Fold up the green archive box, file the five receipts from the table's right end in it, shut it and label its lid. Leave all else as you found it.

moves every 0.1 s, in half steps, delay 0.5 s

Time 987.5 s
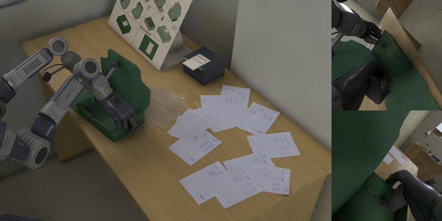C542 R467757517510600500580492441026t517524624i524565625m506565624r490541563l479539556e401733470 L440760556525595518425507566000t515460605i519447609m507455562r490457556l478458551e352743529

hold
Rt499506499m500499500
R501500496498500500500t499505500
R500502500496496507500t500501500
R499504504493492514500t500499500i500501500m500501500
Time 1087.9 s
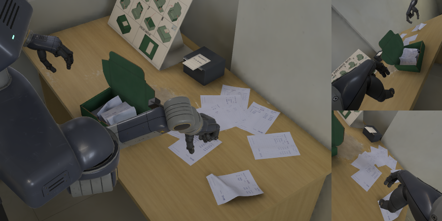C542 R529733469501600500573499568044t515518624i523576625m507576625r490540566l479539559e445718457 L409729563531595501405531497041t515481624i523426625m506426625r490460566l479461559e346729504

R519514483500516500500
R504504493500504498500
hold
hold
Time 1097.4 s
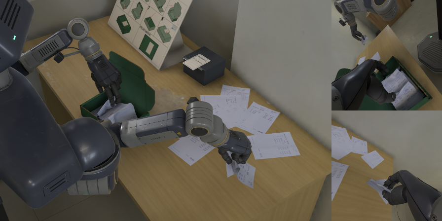C542 R544732458500600500594500533000t517544622i523557625m506556624r490543556l478542551e454714461 L447734535509599510432499574062t515492624i523414625m506415625r490460566l479461559e363718527

L430494550487454487500
L430492550487456487500
L431492547487458489500
L445494538489464490500
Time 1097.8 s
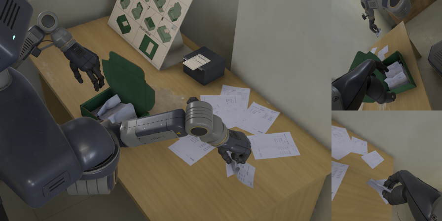C542 R544732458500600500594500533000t517544622i523557625m506556624r490543556l478542551e454714461 L432731546517598503413513548062t515492624i523414625m506415625r490460566l479461559e352724516

L461496526494474493500
L480498513497486497500
L495498503
hold
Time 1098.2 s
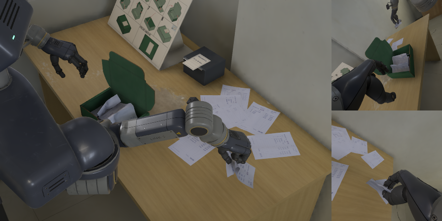C542 R544732458500600500594500533000t517544622i523557625m506556624r490543556l478542551e454714461 L416730558527596500405527513062t515492624i523414625m506415625r490460566l479461559e347728506

hold
R500498498
R501488512501494496500
R501462541505478485500e488484509
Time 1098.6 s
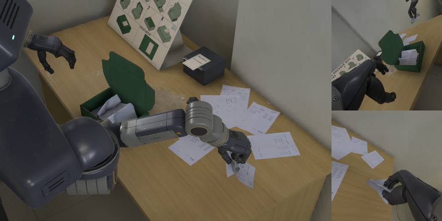C542 R544732458500600500594500533000t517544622i523557625m506556624r490543556l478542551e454714461 L409729563532595501405532496062t515492624i523414625m506415625r490460566l479461559e347729504

R501430574508462471500e481466517
R501400592514452464500e484450526
R498378597519448460500e493440530
R497368585524450461500e502428533
R497376564525460467500e507424529
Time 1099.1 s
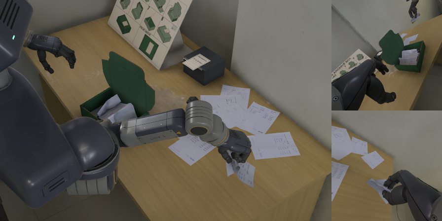C542 R545728462505600502591495540000t517544622i523557625m506556624r490543556l478542551e453713462 L409729563531595501405531496062t515492624i523414625m506415625r490460566l479461559e347729504

R496396544521470477500e507434523
R496424528515480484500e508450515
R499454513510490491500e504472507
R499482502505496497500e500492502
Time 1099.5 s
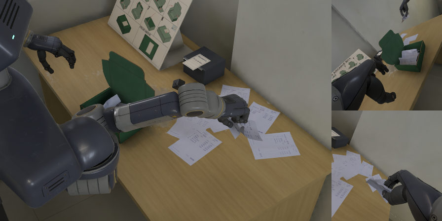C542 R545707482526595518569469565000t517544622i523557625m506556624r490543556l478542551e451699468 L409729563531595501405531496062t515492624i523414625m506415625r490460566l479461559e347729504

Re500498500
hold
hold
hold
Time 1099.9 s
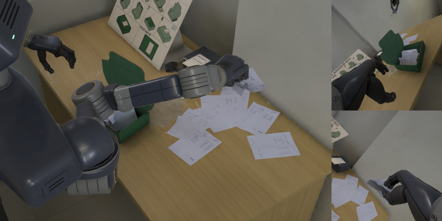C542 R545686492536586536548450572000t517544622i523557625m506556624r490543556l478542551e452688472 L409729563531595501405531496062t515492624i523414625m506415625r490460566l479461559e347729504

hold
R501500496
hold
hold
hold
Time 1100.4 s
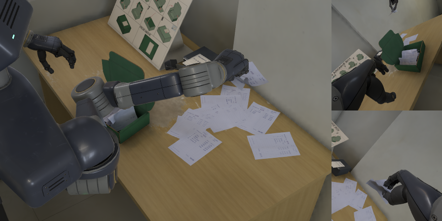C542 R545685492536585538547448571000t517544622i523557625m506556624r490543556l478542551e452688472 L409729563531595501405531496062t515492624i523414625m506415625r490460566l479461559e347729504

R499498496
R501494498
R502490500
R504484501498500500500e515502501
R507478504e523506501
R508472508499500502500e527502502
R505464513497500503500e531500501
R504458516496498501500e535502500
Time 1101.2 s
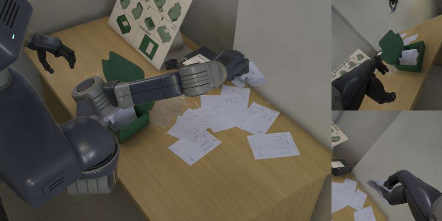C542 R545684492536585538547448571000t517544622i523557625m506556624r490543556l478542551e452687472 L409729563531595501405531496062t515492624i523414625m506415625r490460566l479461559e347729504

R499456521496496501500e541502499
R494456528494492501500e547502497
R488456538493490504500e550506494
R480460546493486504500e553508491
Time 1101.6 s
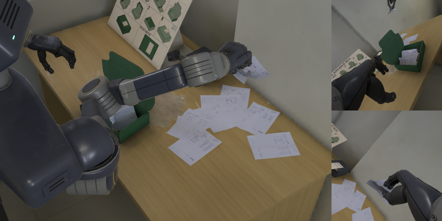C542 R546677495535587535548451573000t517544622i523557625m506556624r490543556l478542551e458688473 L409729563531595501405531496062t515492624i523414625m506415625r490460566l479461559e347729504

R468472555492482502500e551516488
R455484562490478502500e550520486
R443498565490474502500e551524482
R435510563490470502500e550526478
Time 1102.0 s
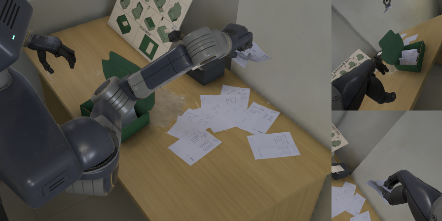C542 R545668502532589533545455577000t517544622i523557625m506556624r490543556l478542551e468688472 L409729563531595501405531496062t515492624i523414625m506415625r490460566l479461559e347729504

R427516556488466503500e550522476
R423516547488462503500t499507497e554514475
R420510533488458501500e556504475
R420506519489458498500e554496475
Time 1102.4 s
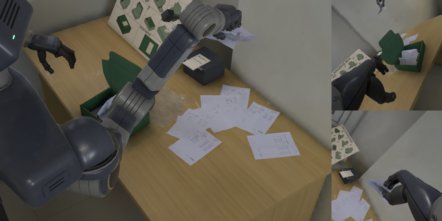C542 R535665515526592530532463587000t517544622i523557625m506556624r490543556l478542551e479692469 L409729563531595501405531496062t515492624i523414625m506415625r490460566l479461559e347729504

R425502505489458498500e552490475
R429506494489456498500e551488473
R431512487491454498500e548492470
R434524483491454498500e547498466
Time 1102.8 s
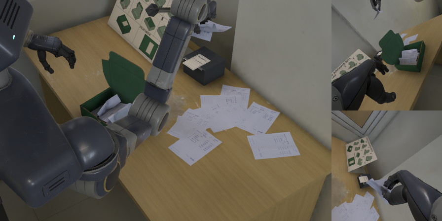C542 R518668526517595525507473596000t517544622i523557625m506555624r490543556l478542551e491695463 L409729563531595501405531496062t515492624i523414625m506415625r490460566l479461559e347729504

R439540475491454496500e546506460
R441556467492454494500e546516452
R445570460492456494500e543524447
R454578453492460494500e540530441
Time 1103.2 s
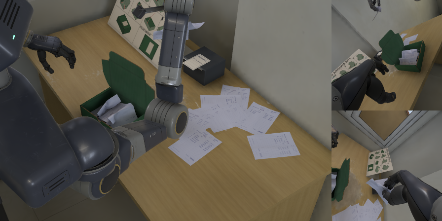C542 R502671526512597521476482595000t517543622i523557625m506555624r490543556l478542551e502693458 L409729563531595501405532496062t515492624i523414625m506415625r490460566l479461559e347729504

R463580447494462493500e537528438
R470578443496466493500e534528434
R478574442497472495500e528526436
R482568443497478495500e524524437
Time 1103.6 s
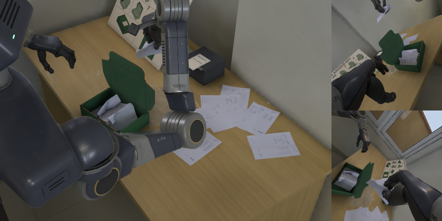C542 R490684520511598517445492583000t517543622i523557625m506555624r490543556l478542551e512696447 L409729563531595501405531496062t515492624i523414625m506415625r490460566l479461559e347729504

R485560446497482495500e519520442
R488550449497484497500e514516447
R493540454497486497500e513512452
R495532460499490496500e509508461
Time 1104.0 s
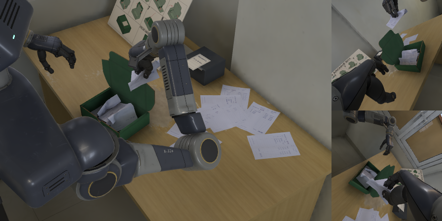C542 R483702508513598515427499568000t517543622i523557625m506555624r490543556l478542551e520703433 L409729563531595501405532496062t515492624i523414625m506415625r490460566l479461559e347729504

R495524470500494498500e505508470
R497518478498496500500e503506479
R498510484e503502487
R500504492500498500500
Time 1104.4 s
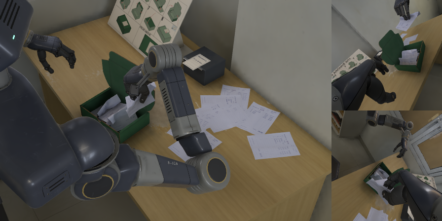C542 R481713497515598514419504558000t517543622i523557625m506555624r490543556l478542551e523706421 L409729563531595501405531496062t515492624i523414625m506415625r490460566l479461559e347729504

hold
hold
hold
hold
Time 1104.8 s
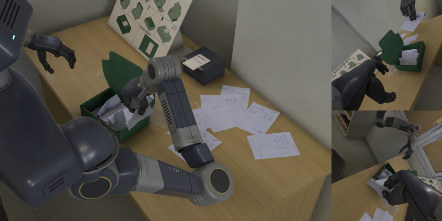C542 R480718492515598514417505556000t517543622i523557624m506555624r490543556l478542551e524707416 L409729563531595501405531496062t515492624i523414625m506415625r490460566l479461559e347729504

hold
R500498498
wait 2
R491500512499492496500
R480504529499484494500
R468506547500476492500
R459508561500468490500
R456510566499464488500
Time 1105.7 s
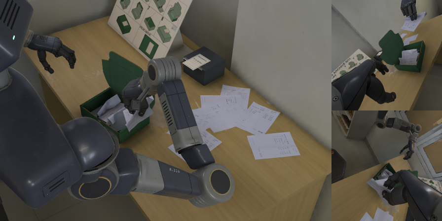C542 R480718492515598514417505555000t517543622i523557624m506555624r490543556l478542551e524707416 L409729563531595501405531496062t515492624i523414625m506415625r490460566l479461559e347729504

R458512565499464488500
R463522562500466490500e467470569
R471536558500468490500
R480558556501478494500
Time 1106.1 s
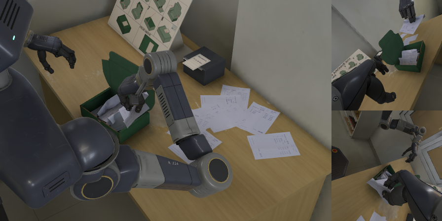C542 R475719501518597516410510543000t517543622i523557624m506555624r490543556l478542551e522703429 L409729563531595501405531496062t515492624i523414625m506415625r490460566l479461559e347729504

R488572552
R495572532502498500500
R499564513
R502554501
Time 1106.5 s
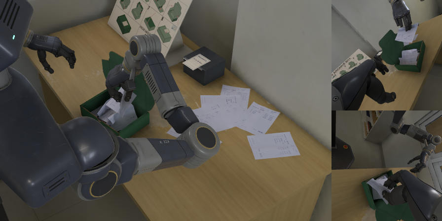C542 R467723516522596519403519517000t517543622i523557624m506555624r490543556l478542551e515697444 L409729563531595501405531496062t515492624i523414625m506415625r490460566l479461559e347729504

R501544498e498516492
R501536496t499503499i499497499m500499499r500499502l500499501
R499526496500500500500t498495501i500502500m501503500r500499503l500499503
R500514498t498487502i500507501m501509501r500498508l501498507
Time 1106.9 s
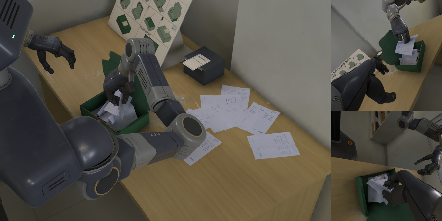C542 R464739526522595521403521510000t517543622i523557624m506555624r490543556l478542551e509702448 L409729563531595501405531496062t515492624i523414625m506415625r490460566l479461559e347729504

Rt498486502i501508501r500499505
Ri501505501
Rr500500502l500500502
Rl500500502
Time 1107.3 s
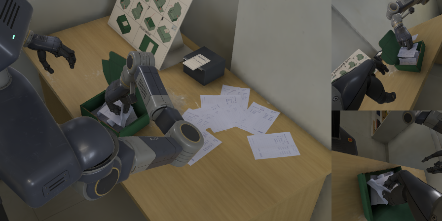C542 R465749526522595521403521510000t516543622i523557624m506556624r490542558l478541552e508705446 L409729563531595501405531496062t515492624i523414625m506415625r490460566l479461559e347729504

Rt501497500i500503500m500503500r500500502
Rr500500502
hold
Rt500499500
